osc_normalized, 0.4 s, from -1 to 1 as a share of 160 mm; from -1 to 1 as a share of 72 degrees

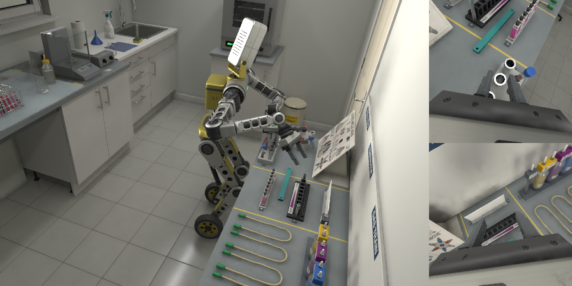R 419 -546 1050, 61 -35 -71, -50 -87 0, 64. L 308 -191 877, 15 -67 -73, -98 -21 0, 33. Base. Camera 210 -1793 1886, -12 83 -55, 98 19 6

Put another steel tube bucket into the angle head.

[0.000, 0.000, 0.000, 0.000, 0.000, 0.000, -0.17, 0.002, 0.001, 0.023, 0.000, 0.000, 0.000, 0.68, 0.000, 0.000, 0.000]
